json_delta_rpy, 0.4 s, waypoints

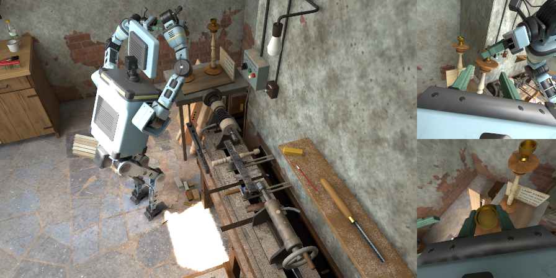R 532 44 1437, 70 27 -66, 37 -93 1, 43. L 466 157 1425, 49 -87 -3, -87 -49 -2, 60. Base. Camera -635 -1521 2450, 46 52 -72, 75 -67 -1

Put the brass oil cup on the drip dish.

{"right": {"position": {"x": 1.6, "y": 0.5, "z": -7.5}, "rotation": {"roll": 0.0, "pitch": 0.4, "yaw": 0.0}, "grip": 0.30}, "left": {"position": {"x": 0.5, "y": 0.0, "z": -0.1}}, "base": {"forward": 0.0, "left": -0.2, "turn_left": 0.0}}
